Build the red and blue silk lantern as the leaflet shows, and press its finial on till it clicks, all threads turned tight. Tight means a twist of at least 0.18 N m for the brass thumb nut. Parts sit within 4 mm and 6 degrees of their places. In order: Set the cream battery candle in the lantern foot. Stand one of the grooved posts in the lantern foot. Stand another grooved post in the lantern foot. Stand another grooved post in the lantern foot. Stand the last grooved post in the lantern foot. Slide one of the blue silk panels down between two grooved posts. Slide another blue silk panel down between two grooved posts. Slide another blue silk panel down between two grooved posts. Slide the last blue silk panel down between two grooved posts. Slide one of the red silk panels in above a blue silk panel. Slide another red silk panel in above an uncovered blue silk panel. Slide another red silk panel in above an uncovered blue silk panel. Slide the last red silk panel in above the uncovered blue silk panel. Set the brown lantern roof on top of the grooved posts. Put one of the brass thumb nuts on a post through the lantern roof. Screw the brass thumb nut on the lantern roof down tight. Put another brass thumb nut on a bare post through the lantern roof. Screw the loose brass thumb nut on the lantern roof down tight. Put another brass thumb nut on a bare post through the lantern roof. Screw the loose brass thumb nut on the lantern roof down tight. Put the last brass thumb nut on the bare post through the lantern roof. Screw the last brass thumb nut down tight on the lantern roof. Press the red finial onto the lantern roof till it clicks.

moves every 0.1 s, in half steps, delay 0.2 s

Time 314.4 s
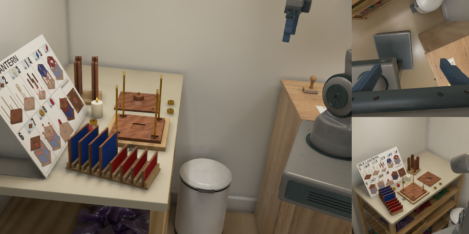C526 R597575562500600500540500592110e630497483

hold
R500494500
R500480500e500482500
R500464500e500464500
R500452500e500454500
R500448500e501456499
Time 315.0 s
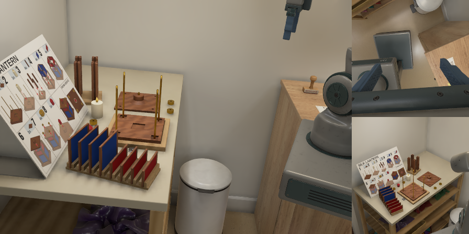C526 R597573562500600500540500592110e630496483

R500452500e500458500
R500460500e500458500
R500470500e497458503
Re497472503
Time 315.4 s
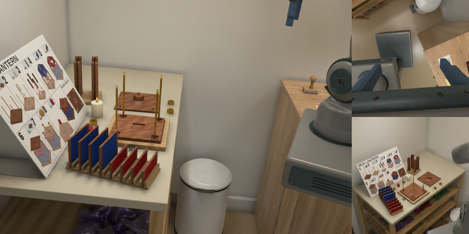C526 R597562562500600500540500592110e630486483

hold
hold
hold
hold
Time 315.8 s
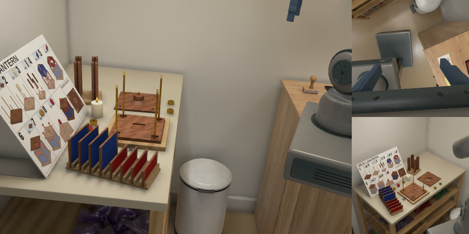C526 R597559562500600500540500592110e630480483

R500498500
B507500505
B520500513
B535501524
R492502503 B547501533
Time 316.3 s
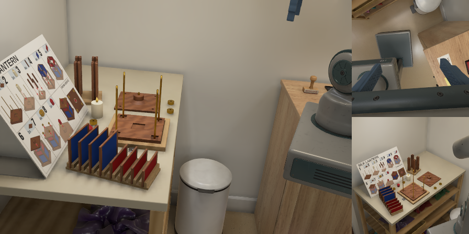C526 R597559562500600500540500592110e629480483

B556502538
B560502540
B559502540
B554502536
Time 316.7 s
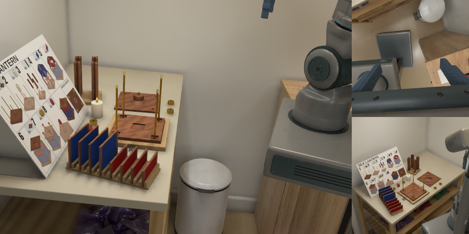C526 R572559565500600500532500595110e612480489

B545501530
B533501521
B518500511
R506498500
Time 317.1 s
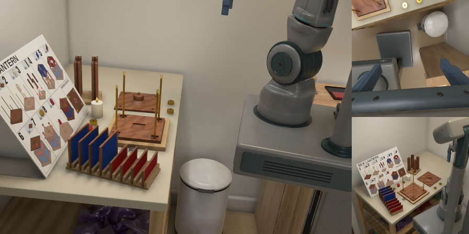C526 R541559566500600500521500598110e590480495

hold
hold
hold
hold
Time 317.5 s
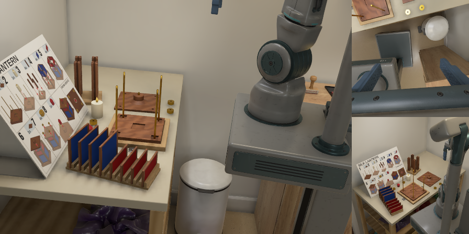C526 R536559566500600500519500598110e585480496

hold
R490488499
R476480497500498500494
R449496494500494500500
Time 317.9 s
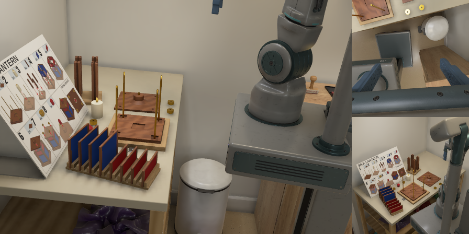C526 R536559566500600500519500598110e586480496

R422520490500490500495
R401542490500488500500
R393556489500488500494
R393562486500488500500
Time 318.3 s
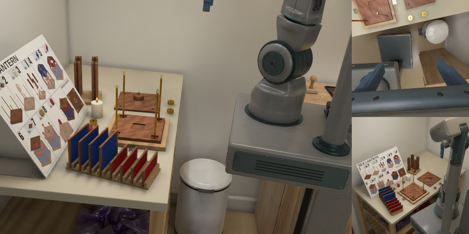C526 R526558564500600500515500599099e582480499

R392564485500488500495
R390564486500488503500
R391564489500488503494
R392564487501488501500
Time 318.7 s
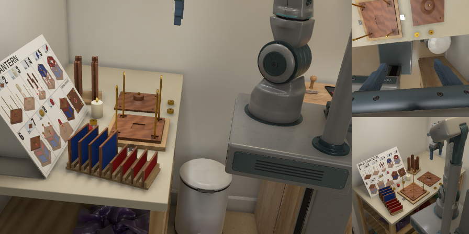C526 R504571561501600500506500600088e568481510

R392564487501488501495
R392564487500488500500
R392566487499488501494
R395570487500488503500
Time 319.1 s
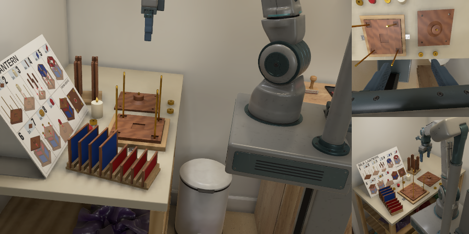C526 R481584558500600500497500600077e549486520

R399572488501488501496
R405578488501488501500
R413586491501490501500
R435588494501492501500
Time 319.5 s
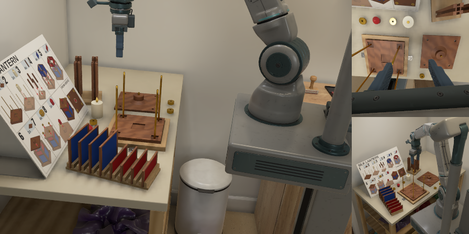C526 R458599555500600500488500599067e530498527

R457582496
R477562498499498501500
R492540500
R499520501
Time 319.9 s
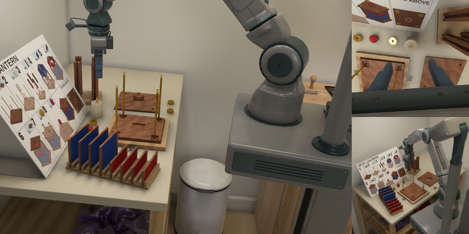C526 R445615553501600500483500599067e514511530

hold
hold
hold
hold
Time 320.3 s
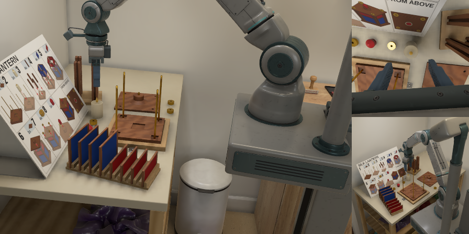C526 R443623552500600499483501598067e512514531

R499514501
R499530501
R499544501
R500548500
R500552500
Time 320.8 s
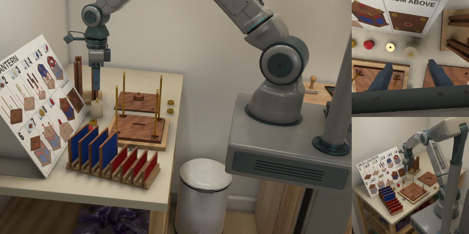C526 R442626553500600499483501598067e511516532

R501554501
R501554501
R500552500
R500544500
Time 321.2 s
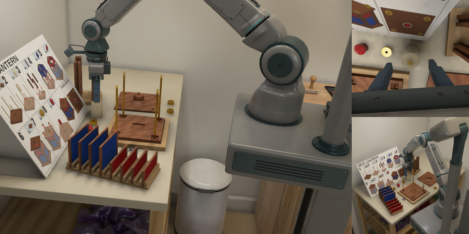C526 R442638553500600499483501598067e507521533

R500532500
R500516500
R500506500
R500500500
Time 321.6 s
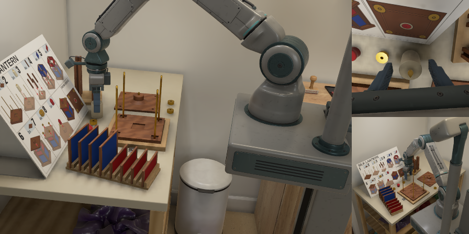C526 R442646553500600499483501598067e503527535

R500500500501498501460
R500498500501498501460
R500498500500500500460
R500500500499500499490
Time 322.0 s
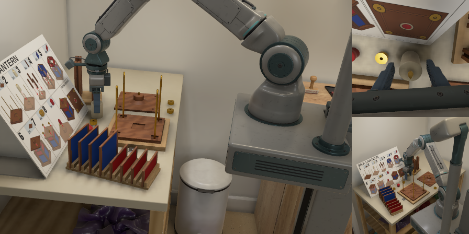C526 R442647553500600500482500598059e503527535

R500500500500500500490
R500500500500500500490
hold
hold
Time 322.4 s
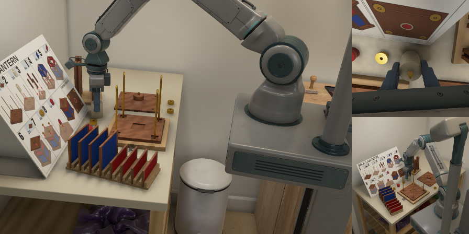C526 R442647553500600500482500598038e503527535

hold
hold
R500480500
R500458500
R501428499
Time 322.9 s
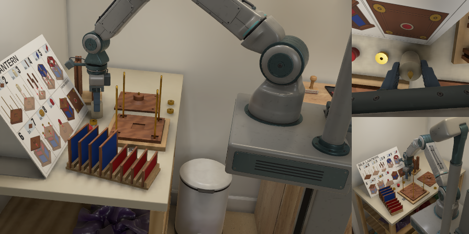C526 R442647553500600500482500598038e503527535

R504406498
R512386492500502500500
R522378485500506500500
R532374478500506500500
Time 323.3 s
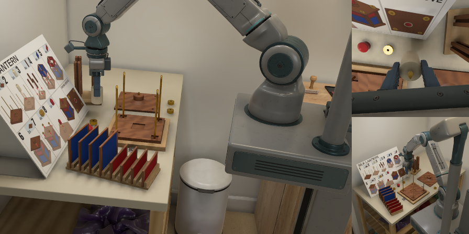C526 R443630553500600500482500598038e508519533

R537376474500506500500
R543382471500508497500
R551394465500510497500
R573436448500514500500
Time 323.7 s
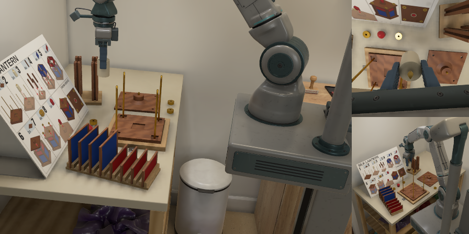C526 R450604548499600500487500599038e522503526

R594480434500516500500
R596518434499516499500
R584546444499514499500
R561582458499510499500
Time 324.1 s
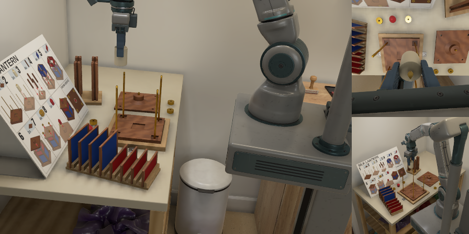C526 R467593537499600501497499600038e538490517

R540608472500508500500
R523612483
R517598491500502500500
R510572495500502500500
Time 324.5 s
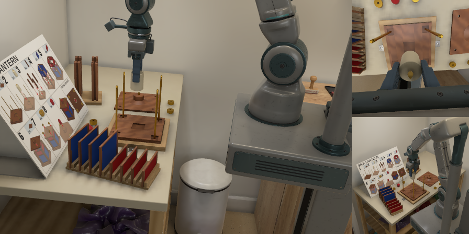C526 R479612529500600500504500600038e540489514

R503546497
R499522499
R500506500
hold
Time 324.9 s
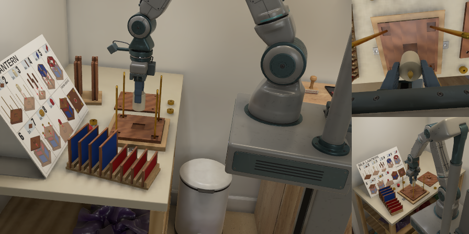C526 R480625528500600500505500600038e530494517

hold
R501516501
R503532503
R501546501
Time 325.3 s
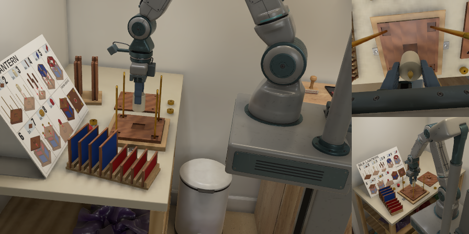C526 R480626528500600500505500600038e530495517

R501548501
R500544500
R500534500
R500520500
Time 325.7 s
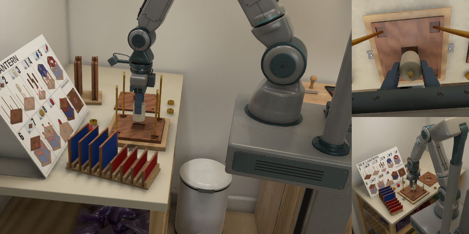C526 R481635528500600500505500600038e524499519

hold
hold
hold
R500500500
R500504500499500499500
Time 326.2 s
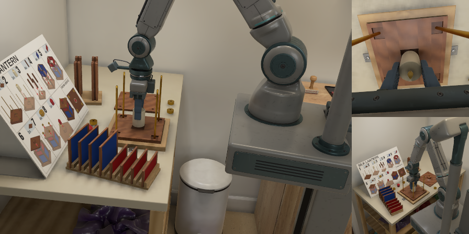C526 R481639528500600500505500600038e520502519

R500508500
R499512501
R500512500
R500510500
R500506500
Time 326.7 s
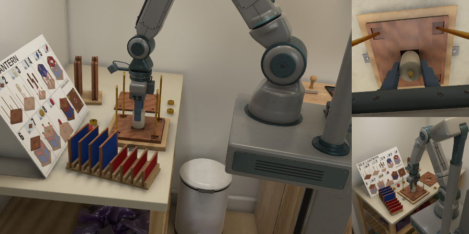C526 R480640528500600500505500600038e519503520

hold
hold
R500500500
hold
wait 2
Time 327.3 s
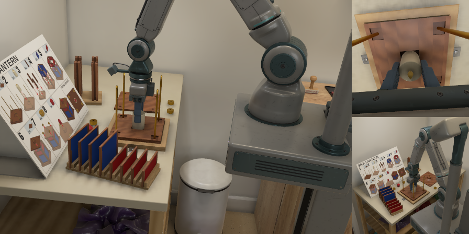C526 R481642528500600500505500600038e518504520

R500500500500500500515
hold
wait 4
R500482500
R500460500
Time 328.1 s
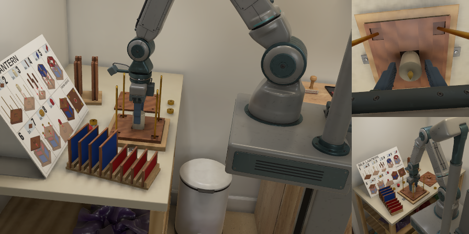C526 R480642528500600500505500600053e518504520

R500428500
R500404503
R489386515500498500500
R474382531500496500497
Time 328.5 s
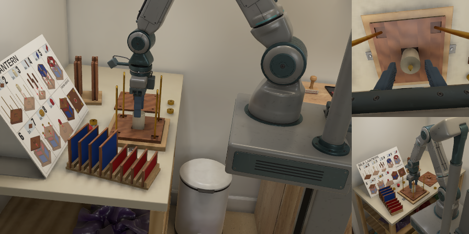C526 R480634528500600500505500600053e524499519

R455394551500494500500
R442414569500492500496
R430450588499490499500
R419484599500490500500
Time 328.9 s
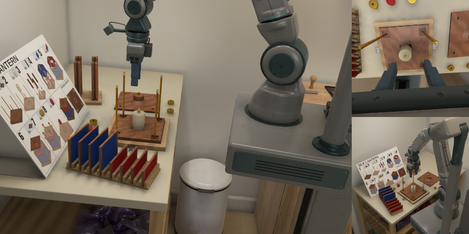C526 R477612532500600500503500600050e537491517

R414502605500488500500
R414504605500488500496
R415504604501488501500
R416508602501488501500
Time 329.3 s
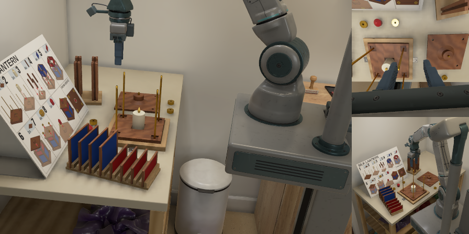C526 R459603554500600499495501600048e529498527

R424520591501490501500
R438530576501492501500
R459536547
R480534522501498501500
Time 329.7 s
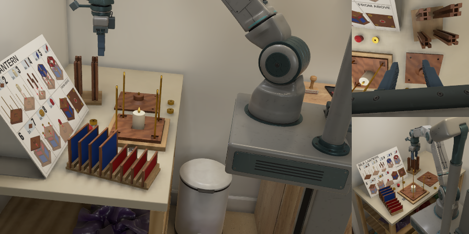C526 R441605575500600499486501599044e515515539

R493520507
hold
hold
R500500500
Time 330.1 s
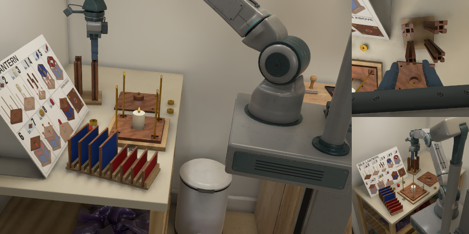C526 R435611581500600500484500599044e510524544

R500502500
R499514499
R499526499500498500500
R499538499
R500544500
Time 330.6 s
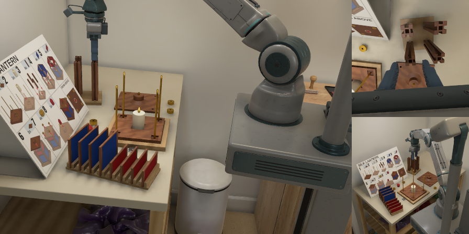C526 R435612581500600500484500599044e510525544

R500540500
R500528500
R500514500
R500506500
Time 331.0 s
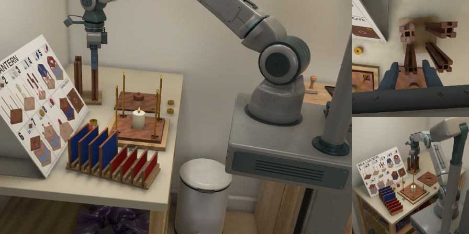C526 R435621581500600500483500599044e508528545

hold
R500500500500500500460
R500498500500500500460
R500498500500500500467
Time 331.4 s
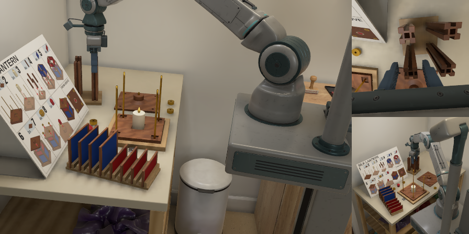C526 R435623581500600500483500599044e507529545

hold
hold
hold
R500484500
R500464500
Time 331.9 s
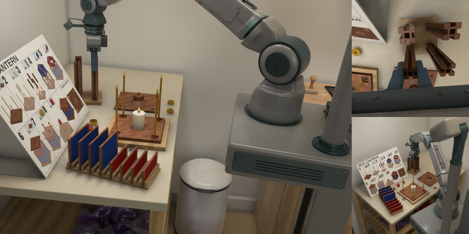C526 R435622581500600500483500599021e507529545

R503436497
R508416491500502500500
R524406471500506500500
R542406449500508500500
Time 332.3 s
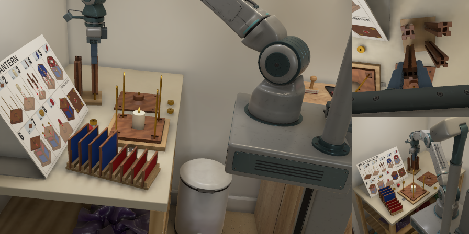C526 R435615581500600500483500599021e509526544

R553410434500510500500
R558418428499512499500
R562424424499512499500
R563426422499512499500
